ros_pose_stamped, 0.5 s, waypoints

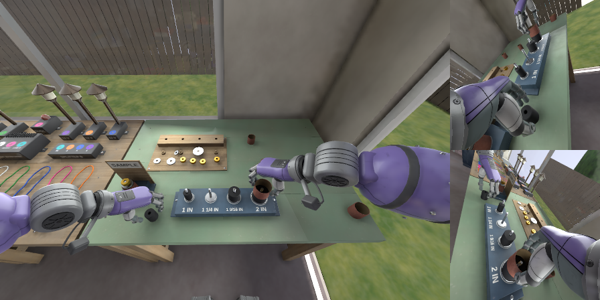R 379 -121 102, 0 0 -100, 65 76 1, 46, tips 15 17 124, 24 78 125, 6 78 125, -10 43 55. L 322 240 39, 0 0 -100, -64 77 0, 45, tips 15 -17 124, 24 -77 126, 6 -77 125, -10 -40 66. Base. Head 0 48. Camera 150 0 528, 67 0 -74, 0 -100 0
right_pose: {position: {x: 0.3791, y: -0.1211, z: 0.1023}, orientation: {x: 0.344, y: 0.939, z: 0.003, w: 0.001}}
right_gripper: {position: 0.0464}
right_thumb: {thumb_x: 0.0154, thumb_y: 0.0170, thumb_z: 0.1240}
right_index: {index_x: 0.0240, index_y: 0.0784, index_z: 0.1252}
right_middle: {middle_x: 0.0061, middle_y: 0.0784, middle_z: 0.1253}
right_ring: {ring_x: -0.0101, ring_y: 0.0432, ring_z: 0.0552}
left_pose: {position: {x: 0.3215, y: 0.2404, z: 0.0390}, orientation: {x: 0.342, y: -0.940, z: -0.001, w: 0.001}}
left_gripper: {position: 0.0450}
left_thumb: {thumb_x: 0.0146, thumb_y: -0.0166, thumb_z: 0.1244}
left_index: {index_x: 0.0242, index_y: -0.0767, index_z: 0.1256}
left_middle: {middle_x: 0.0061, middle_y: -0.0766, middle_z: 0.1251}
left_ring: {ring_x: -0.0102, ring_y: -0.0400, ring_z: 0.0656}
base: {forward: 0.0000, left: 0.0000, turn_left: 0.000}
head: {pan: -0.001, tilt: 0.837}

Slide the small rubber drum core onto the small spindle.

right_pose: {position: {x: 0.3789, y: -0.1210, z: 0.0894}, orientation: {x: 0.344, y: 0.939, z: 0.002, w: 0.001}}
right_gripper: {position: 0.0318}
right_thumb: {thumb_x: 0.0145, thumb_y: 0.0290, thumb_z: 0.1220}
right_index: {index_x: 0.0235, index_y: 0.0733, index_z: 0.1247}
right_middle: {middle_x: 0.0060, middle_y: 0.0710, middle_z: 0.1242}
right_ring: {ring_x: -0.0101, ring_y: 0.0433, ring_z: 0.0552}
left_pose: {position: {x: 0.3214, y: 0.2403, z: 0.0337}, orientation: {x: 0.342, y: -0.940, z: -0.001, w: 0.001}}
left_gripper: {position: 0.0414}
left_thumb: {thumb_x: 0.0146, thumb_y: -0.0196, thumb_z: 0.1244}
left_index: {index_x: 0.0233, index_y: -0.0727, index_z: 0.1256}
left_middle: {middle_x: 0.0061, middle_y: -0.0746, middle_z: 0.1251}
left_ring: {ring_x: -0.0102, ring_y: -0.0402, ring_z: 0.0654}
base: {forward: -0.0002, left: 0.0002, turn_left: 0.000}
